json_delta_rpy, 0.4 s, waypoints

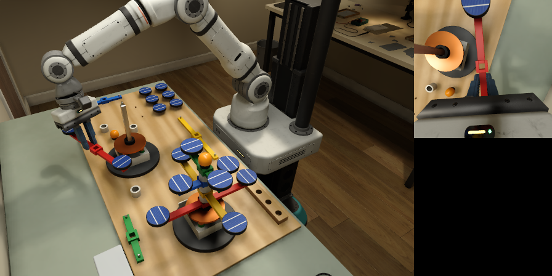R 653 39 944, -7 19 -98, 93 37 0, 15. Camera 708 792 1508, -39 -67 -63, -87 50 0

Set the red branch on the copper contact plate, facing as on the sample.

{"arm": {"position": {"x": -9.7, "y": 28.5, "z": 69.1}, "rotation": {"roll": 0.0, "pitch": 0.0, "yaw": 25.6}, "grip": 0.00}}
